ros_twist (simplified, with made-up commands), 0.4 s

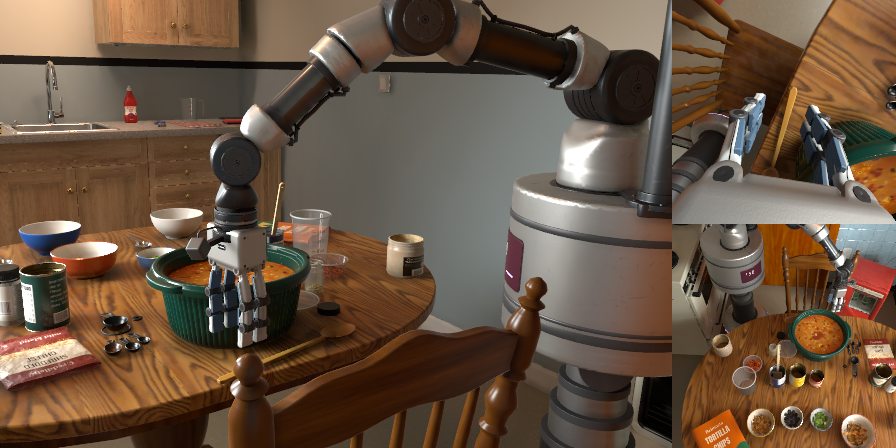R 591 232 98, 0 0 -100, 82 -57 0, 61. Camera 292 1090 483, 16 -96 -24, -98 -17 2

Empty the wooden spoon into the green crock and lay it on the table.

twist: {linear: {x: -0.048, y: 0.032, z: 0.216}, angular: {x: 0.00, y: 0.00, z: 0.00}}
gripper: {position: 0.115}
